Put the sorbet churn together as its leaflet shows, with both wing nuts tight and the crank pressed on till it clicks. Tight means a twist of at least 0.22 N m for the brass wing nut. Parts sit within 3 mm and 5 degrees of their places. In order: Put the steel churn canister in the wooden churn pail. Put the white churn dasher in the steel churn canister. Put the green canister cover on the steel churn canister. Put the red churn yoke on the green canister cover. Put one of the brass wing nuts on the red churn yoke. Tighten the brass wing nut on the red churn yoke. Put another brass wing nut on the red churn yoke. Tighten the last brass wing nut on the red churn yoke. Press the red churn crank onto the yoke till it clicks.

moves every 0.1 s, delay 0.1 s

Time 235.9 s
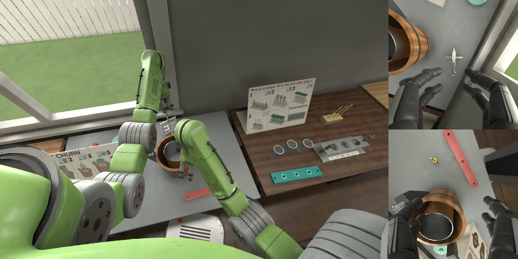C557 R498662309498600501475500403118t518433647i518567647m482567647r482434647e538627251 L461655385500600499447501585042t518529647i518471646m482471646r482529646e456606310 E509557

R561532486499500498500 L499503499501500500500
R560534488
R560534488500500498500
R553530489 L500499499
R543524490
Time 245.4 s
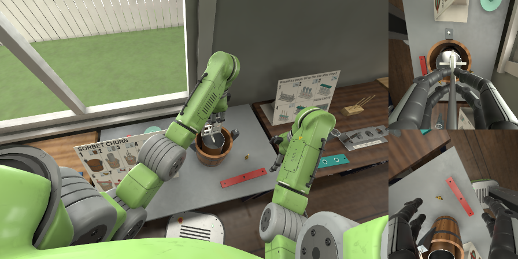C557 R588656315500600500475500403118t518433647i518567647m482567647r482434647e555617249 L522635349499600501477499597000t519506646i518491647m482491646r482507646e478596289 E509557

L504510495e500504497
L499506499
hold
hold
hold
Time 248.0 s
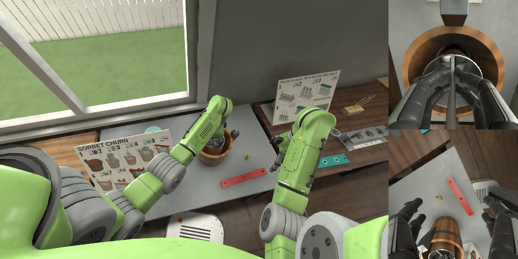C557 R588656315500600500475500403118t518433647i518567647m482567647r482434647e555617249 L523678347500600499478501598000t519506646i518491647m482491646r482507646e477617285 E509557

L499510499
L499508499
L499504499
L499501499
hold
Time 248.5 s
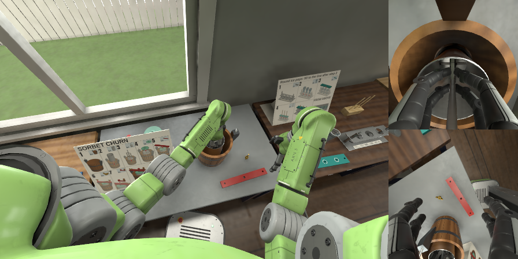C557 R588656315500600500475500403118t518433647i518567647m482567647r482434647e555617249 L524682347500600500479500598000t519506646i518491647m482491646r482507646e477620285 E509557

hold
Lt500489495i500518492m500517492r500484492
L498498499t500499500i500501500m500501500r500499500
L498492499t500501500i500499500m500499500r500501500
L499483499t500501500i500499500m500499500r500501500
L500470500t500501499i500499499m500499499r500501499
L499460499t500502499i500498499m500498499r500502499e502481502
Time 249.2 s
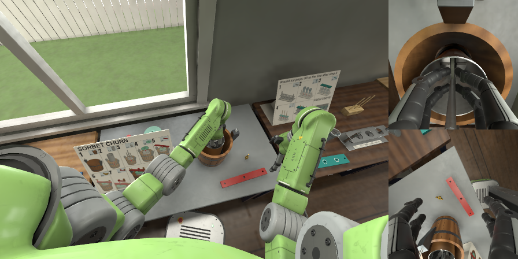C557 R588656315500600500475500403118t518433647i518567647m482567647r482434647e555617249 L523679347500600500478500598004t519509647i518488647m482489647r482509647e477619285 E509557

L499457498t500508500i500493500m500493500r500507500
L499460499i500495500m500494500r500507500
L499469499
L499479500t500502500
L499489500
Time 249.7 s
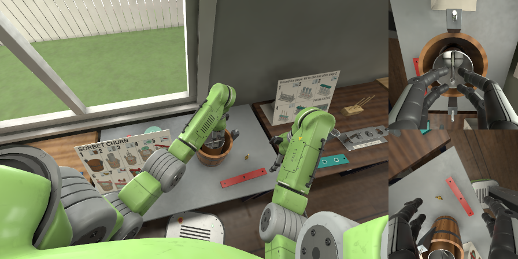C557 R588657316500600500475500403118t518433647i518567647m482567647r482434647e555617249 L523660347500600500478500598017t519516647i518483647m482483646r482516646e477611286 E509557

hold
hold
hold
R509494499 L490493499t500506500i500494500m500495500r500506500
R521489499 L479488502500499500500t500511500i500489500m500489500r500512500
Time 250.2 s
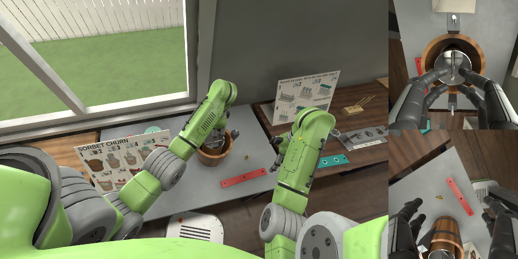C557 R588657315500600500475500403118t518433647i518567647m482567647r482434647e555617249 L523657347500600500479500598018t519517647i518483647m482483646r482517646e478609286 E509557

R536482499 L465487511500496500500t500516500i500484500m500484500r500516500
R548476499 L455490520500493500500t500517500i500482500m500482500r500518500
R557471500 L448500530500489501500t500514500i500485500m500485500r500515500
R561470499 L447513536500486501500m500490500
R561469498 L446524536500485500500
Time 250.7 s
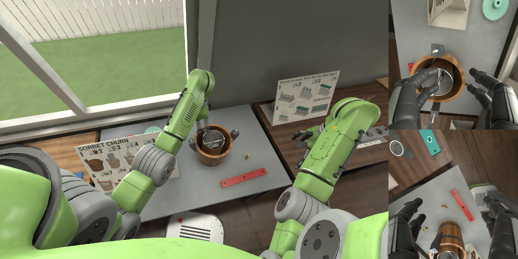C557 R612646316499600500475500403118t518433647i518567647m482567647r482434647e565608257 L502654357500600500467500594063t519540647i518461647m482461646r482539646e471607288 E509557

R558468498 L446530531500484500500
R549471497 L445533526501483501500
R537476497 L445534524501483501500e482510513
R523484497 L444535521501483500500
R512491498 L444536519501484500500
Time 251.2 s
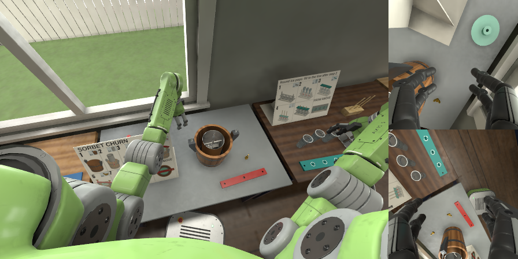C558 R637632314499600500475500403118t518433647i518567647m482567647r482434647e581594265 L474670373500600499440501580067t519541647i518459647m482458646r482541646e461613296 E509557

R504495499 L443537517501485500500
L443538516502486500500
L445539514502487501500
L449539512501489501500
L460535509501493500500
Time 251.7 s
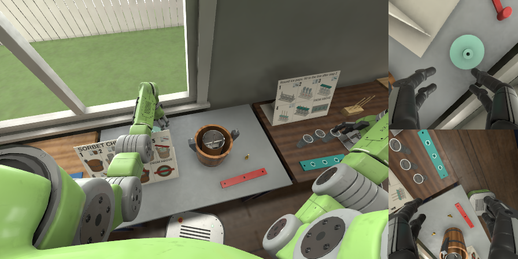C558 R640631314500600500475500403118t518433647i518567647m482567647r482434647e585592266 L445691382500600499422501562067t519541647i518459647m482458646r482541646e450617305 E509557

L473530506
L487521502
L496513500
L500506499
hold
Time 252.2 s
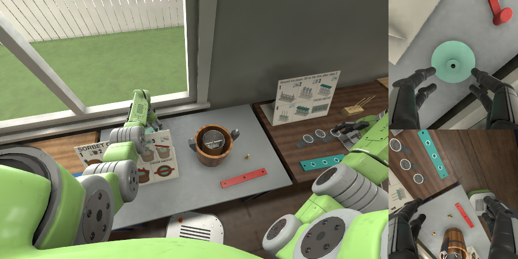C558 R640630314500600500475500403118t518433647i518567647m482567647r482434647e584592266 L435703384500600499419501559067t519541647i518459647m482458646r482541646e444616311 E509557

hold
hold
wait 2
R498500499
R497500499
L500499498
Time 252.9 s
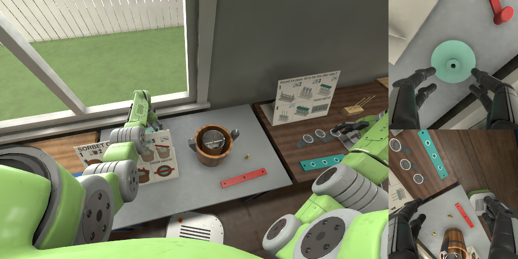C558 R640631314500600500475500403118t518433647i518567647m482567647r482434647e584593266 L435703384500600500419500559067t519541647i518459647m482458646r482541646e444616311 E509557

hold
R499499499
hold
L499502499t500496500i500504500m500504500r500496500
R499499499 L499513499t500490500i500509500m500510500r500490500
L499522498t500488500i500512500m500512500r500488500
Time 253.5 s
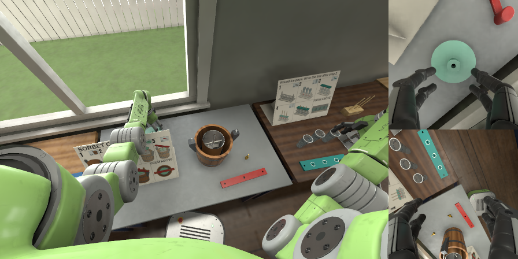C558 R639631314500600500475500403118t518433647i518567647m482567647r482434647e584593266 L435704384500600500419500559066t519541647i518459647m482459646r482541646e444616311 E509557

L500523498t500488500i500512500m500512500r500488500
L500518499t500487500i500512500m500512500r500488500
L500509499t500487500i500513500m500512500r500488500
Lt500489500i500513500m500512500r500489500
Lt500497498i500505498m500504499r500497499
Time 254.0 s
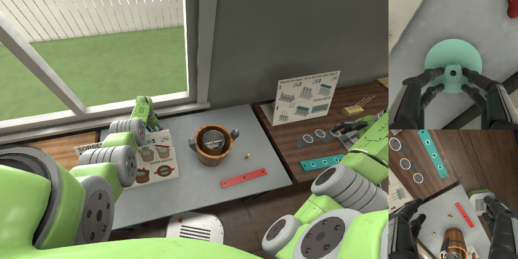C558 R639631314500600500475500403118t518433647i518567647m482567647r482434647e584593266 L435713384500600500419500559029t519521647i518476647m482477647r482523646e443613317 E509557

Lt500491495i500514494m500509496r500491496
Lt500485492i500522490m500515492r500485492
Lt500484493i500522491m500515493r500484493
Lt500482494i500524491m500511496r500489496
Lt500483494i500523492m500505499r500495499
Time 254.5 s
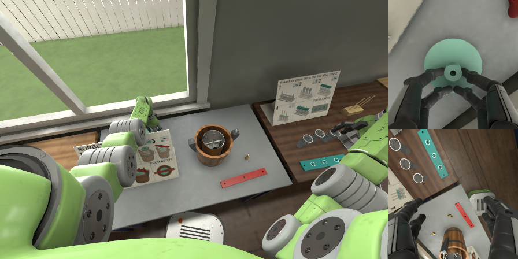C558 R639631314500600500475500403118t518433647i518567647m482567647r482434647e584593266 L435714384500600500419500559026t519520646i518478646m482493640r482507640e443613317 E509557

Lt500488497i500516496m500498502r500502502
Lt500492498i500511497m500494503r500506503
L500499497
L500499497m500496501
hold
hold
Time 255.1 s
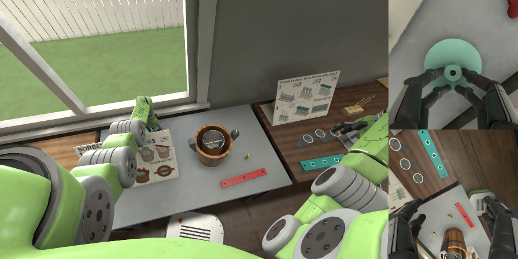C558 R639631314500600500475500403118t518433647i518567647m482567647r482434647e584593266 L435713384500600500419500559027t519520647i518477647m482488644r482511644e443614317 E509557

L501489498
L505478498
L518467498t500490497i500513496m500501500r500499500
L532461497t500489496i500516495m500504499r500497499
L544458495t500487496i500518494m500506498r500495498
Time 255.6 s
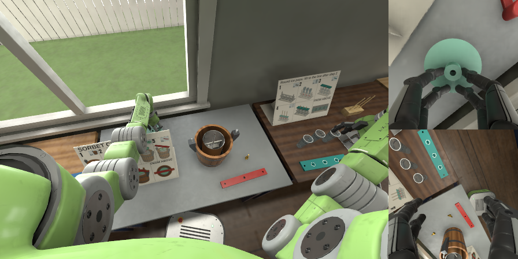C558 R639631314500600500475500403118t518433647i518567647m482567647r482434647e584593266 L439706384500600500419500559027t519520647i518477647m482488644r482512644e446617311 E509557

L551458493t500486495i500520493m500507497r500493497
L554459492t500484494i500522492m500507497r500493497
L554459492t500483493i500525490m500507496r500493496
L554460490499499500500m500506497e522487496
L554460487r500494497e522486495
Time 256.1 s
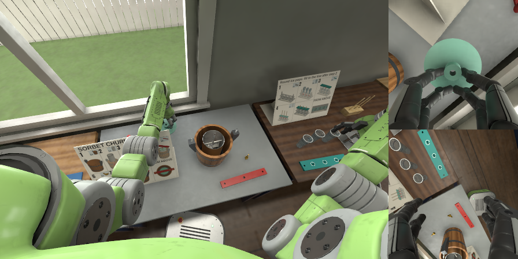C557 R639631314500600500475500403118t518433647i518567647m482567647r482434647e584593266 L464684381500600501419499559026t519520647i518478647m482494641r482506641e456617303 E509557

L553461482e521487493
L551461478e521488492
L550462475e520487491
L550462474
L550463472
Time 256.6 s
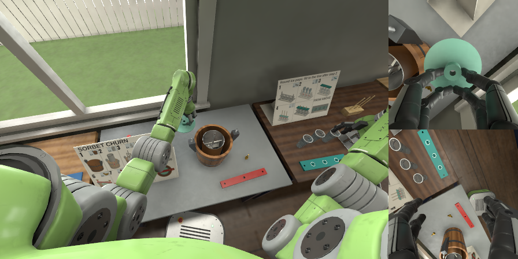C557 R639631314500600500475500403118t518433647i518567647m482567647r482434647e584593266 L492664371500600501419499559026t519519647i518478647m482494641r482506641e467611298 E509557

L550465471
L551470469
L550477469
L542488473
L531499479
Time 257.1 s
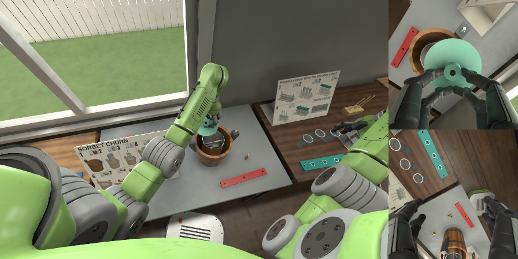C557 R639631314500600500475500403118t518433647i518567647m482567647r482434647e584593266 L518648356499600500419499559026t519519647i518478647m482494641r482506641e478605292 E509557

L516506487
L505507495
L499505499
L498504499
hold
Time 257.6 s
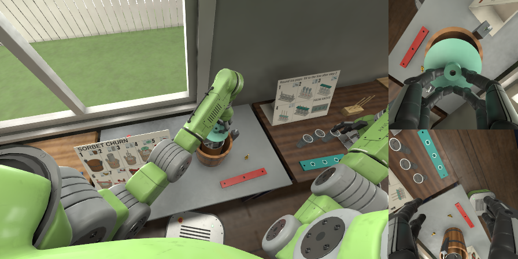C557 R639631314500600500475500403118t518433647i518567647m482567647r482434647e583593266 L527650350500600500419500559026t519519647i518478647m482494641r482506641e481606291 E509557

hold
L499499499
L499500499
hold
hold
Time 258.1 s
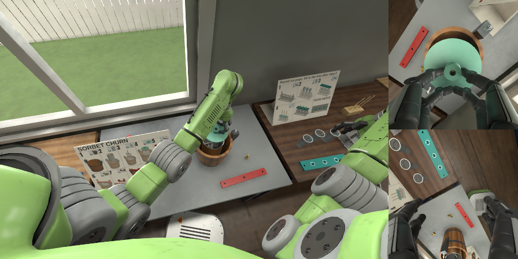C557 R639631314500600500475500403118t518433647i518567647m482567647r482434647e583593266 L527651350500600500419500559026t519519647i518478647m482494641r482506641e481607291 E509557

hold
hold
L498499499
hold
L498499500
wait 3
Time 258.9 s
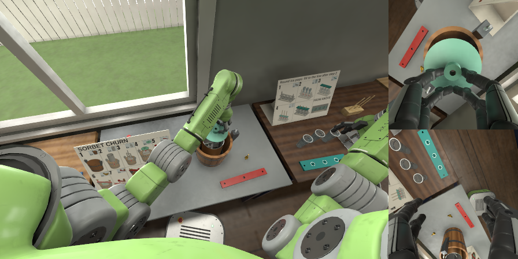C557 R639631314500600500475500403118t518433647i518567647m482567647r482434647e583593266 L527651351500600500419500559026t519519647i518478647m482494641r482506641e481607291 E509557

L498504499
L497510499
L497514499
L498516499501500500500
L499521499
L499525499
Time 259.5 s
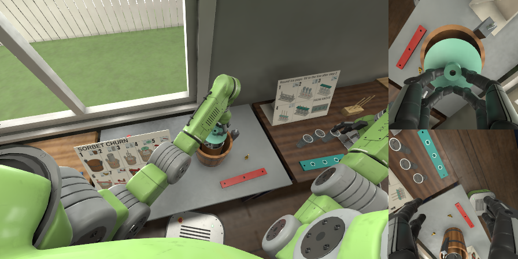C557 R639631314500600500475500403118t518433647i518567647m482567647r482434647e583593266 L526657351500600500419500559026t519519647i518478647m482494641r482506641e481610290 E509557

L499524499
L499520498
L498516499
L498512499
L498506499
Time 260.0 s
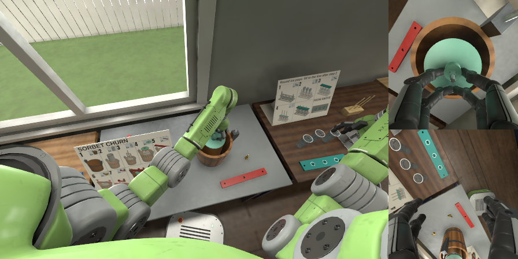C557 R639631314500600500475500403118t518433647i518567647m482567647r482434647e583593266 L526669351499600500419500559026t519519647i518478647m482494641r482506641e480616289 E509557

hold
hold
L499500499t500491497i500513496m500503499r500497499
L499498499t501500500i500501500m500501500r500499500
L499489499t500501500i500499500m500499500r500501500
L499478499t500501500i500499500m500498500r500502500
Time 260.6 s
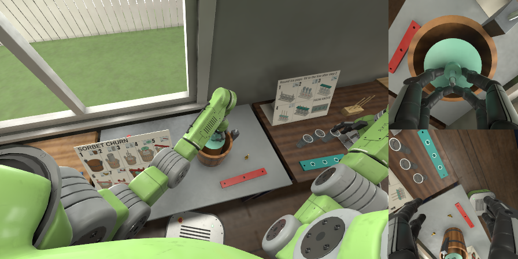C557 R639631314500600500475500403118t518433647i518567647m482567647r482434647e583593266 L526670351500600500419500559029t519521647i518476647m482493642r482507642e480617289 E509557

L499468499t499502500i500499500m500498500r500502500e502481503
L500464496500501500500t500502500i500498500m500497500r500503500
L505468485500502500500t500508500i500492500m500486503r500514503
L512477472500505500500t500512500i500487500m500478504r500522504
L519492457499509501500t500516500i500483500m500474504r500526504
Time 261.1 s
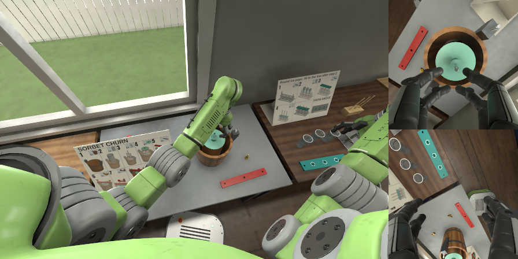C557 R639631314500600500475500403118t518433647i518567647m482567647r482434647e583593266 L528654347500600501420500560040t519527647i518471647m482484643r482516643e481610288 E509557

L522506447499512501500t500512499m500479502r500521502
L520521442499515500500i500493500m500487501r500513501
L515532441500517500500i500499499m500493500
L512540443499517500500t500501500i500501500r500503500
L509544447499516500500i500501500
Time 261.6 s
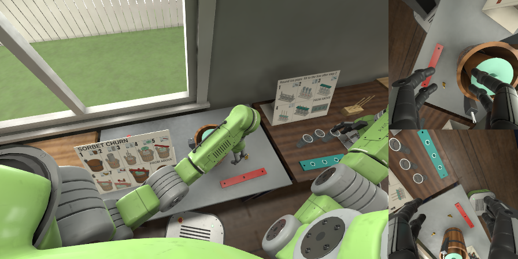C557 R639631315500600500475500403118t518433647i518567647m482567647r482434647e583593266 L538663319499600501438499579068t519541646i518458647m482459646r482541647e479616274 E509557

L507549453499515499500
L504552460500513499500
L502546469500509499500
L501536476500506499500
L501523485
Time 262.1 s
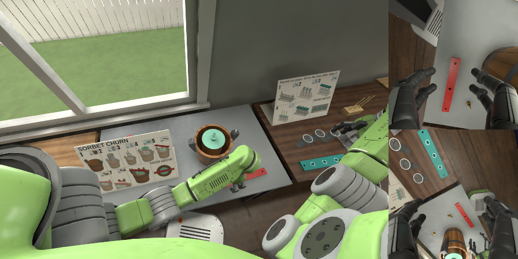C557 R639631315500600500475500403118t518433647i518567647m482567647r482434647e583593267 L541688298499600501457499590068t519542646i518458647m482458646r482542647e473628263 E509557

L500513492
L499505497
hold
hold
hold
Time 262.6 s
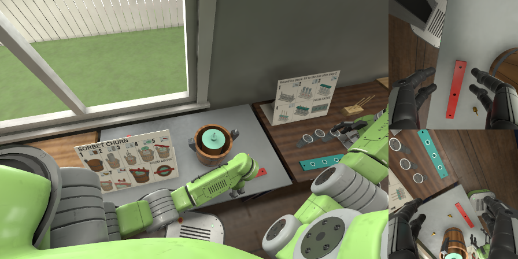C557 R639631315500600500475500403118t518433647i518567647m482567647r482434647e583593267 L542693295500600501459499591068t519542646i518458647m482458646r482542647e472631261 E509557

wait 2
B507495500
L499500499 B518486500
B531477500
L504502504499500501500 B540470500
B545466500
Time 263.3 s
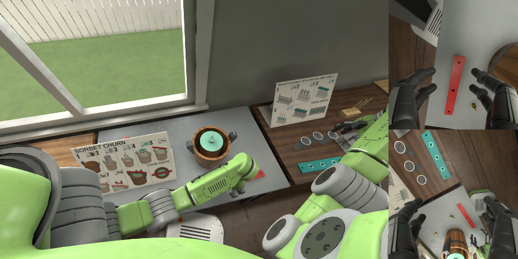C557 R640629316501600501475501403118t518433647i518567647m482567647r482434647e587593270 L543693297501600501459499591068t519542646i518458647m482458646r482542647e475631264 E509557

B544466500
B539470500
B530478500
B517487500
hold
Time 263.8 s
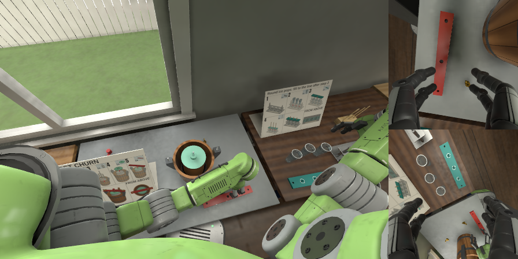C558 R638632314499600500475499403118t518433647i518567647m482567647r482434647e580592263 L540693294499600500459500591068t519542646i518458647m482458646r482542647e469631258 E509557

hold
hold
hold
hold
hold
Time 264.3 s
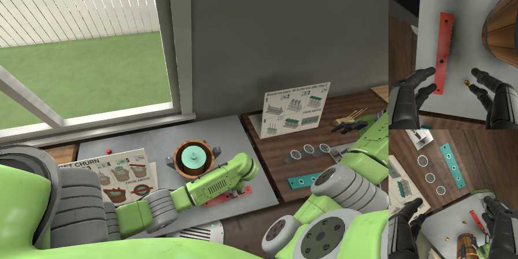C557 R639630315500600500475501403118t518433647i518567647m482567647r482434647e585593268 L542693296500600501459499591068t519542646i518458647m482458646r482542647e474631263 E509557

hold
hold
hold
hold
L498501492500502500500
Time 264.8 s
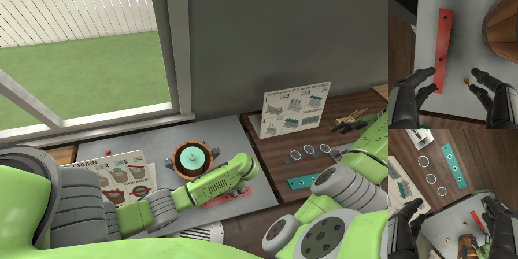C557 R639631314500600500475500403118t518433647i518567647m482567647r482434647e583593266 L541693295499600500459500591068t519542646i518458647m482458646r482542647e472631261 E509557

L499505485500505500500
L499512477500509500500
L499516473500511499500
L498520479500508499500
L497522488
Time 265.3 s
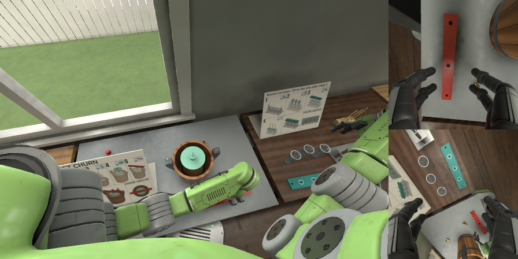C557 R639631315500600500475500403118t518433647i518567647m482567647r482434647e583593266 L541697286500600500469500595068t519542646i518458647m482458646r482542647e469633258 E509557

L498517495
L499510499
L499504500
L499501500
hold
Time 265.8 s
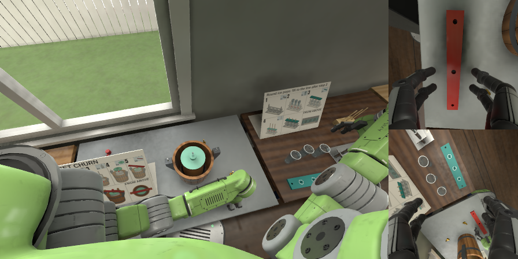C557 R639631315500600500475500403118t518433647i518567647m482567647r482434647e584593267 L541705284500600500472500596068t519542646i518458647m482458646r482542647e469635258 E509557

hold
hold
hold
L499501500
L500502500
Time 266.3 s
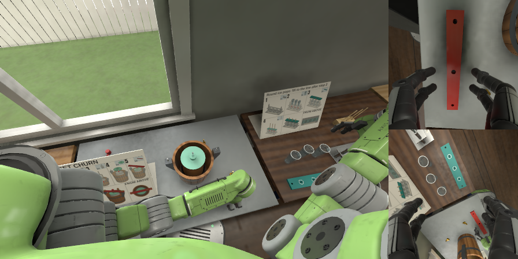C557 R639631315500600500475500403118t518433647i518567647m482567647r482434647e584593267 L541705284500600500472500596068t519542646i518458647m482458646r482542647e468635258 E509557

hold
hold
L499501499t500499500m500501500r500499500
L499511500t500494500i500506500m500506500r500494500
L500521500t500488500i500512500m500512500r500488500
